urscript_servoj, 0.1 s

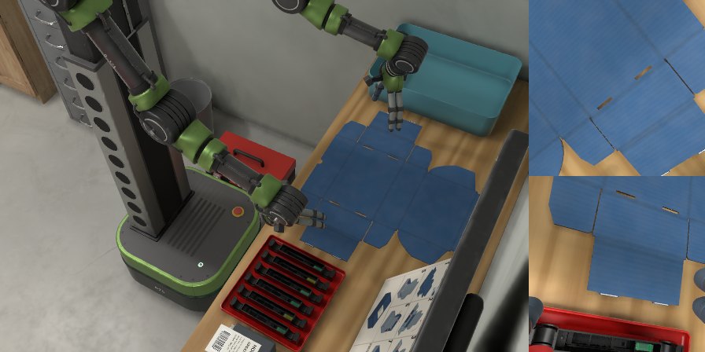R joints 3 26 50 12 -103 -31, 587 -157 120, 19 49 -85, 91 24 34, 110, tips 0 -64 146, 12 64 147, -12 64 147. L joints 4 42 35 -17 -101 -53, 642 261 170, 3 -24 -97, -69 69 -19, 126, tips 0 75 145, 12 -74 147, -12 -74 147. Torso joints 830. Base. Camera 1010 -933 1522, -33 49 -80, 86 50 -5
servoj([0.0572, 0.4615, 0.8691, 0.2077, -1.7966, -0.5414]) # right
rq_move(32) # right
set_thumb([0.000, -0.064, 0.146]) # right
set_index([0.012, 0.064, 0.147]) # right
set_middle([-0.012, 0.064, 0.147]) # right
servoj([0.0757, 0.7257, 0.6157, -0.3025, -1.7640, -0.9225]) # left
rq_move(0) # left
set_thumb([0.000, 0.075, 0.145]) # left
set_index([0.012, -0.074, 0.147]) # left
set_middle([-0.012, -0.074, 0.147]) # left
set_torso([0.830])
set_base([0.000, 0.000, 0.0000])

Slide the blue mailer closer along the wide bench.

servoj([0.0789, 0.4536, 0.8505, 0.3562, -1.5530, -0.9109]) # right
rq_move(61) # right
set_thumb([0.000, -0.060, 0.145]) # right
set_index([0.012, 0.059, 0.146]) # right
set_middle([-0.012, 0.059, 0.146]) # right
servoj([-0.0013, 0.6459, 0.7167, -0.4051, -1.5189, -1.3618]) # left
set_base([0.000, 0.000, 0.0001])
